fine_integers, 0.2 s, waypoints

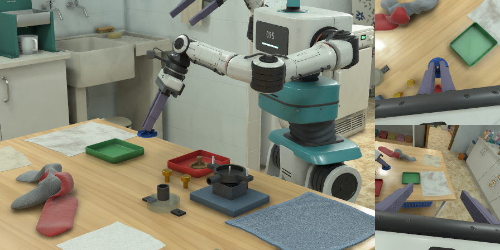R 300 -361 395, 84 7 -54, 14 -98 10, 128. L 575 38 136, 45 -8 -89, -18 -98 0, 14. Base. Camera 1131 1721 668, -36 -89 -29, -93 38 -1
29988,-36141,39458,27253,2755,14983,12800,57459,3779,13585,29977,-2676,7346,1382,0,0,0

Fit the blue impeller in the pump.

29969,-36153,39451,27245,2743,14967,12800,55525,9016,14149,30297,-1509,7291,0,-6,0,-1
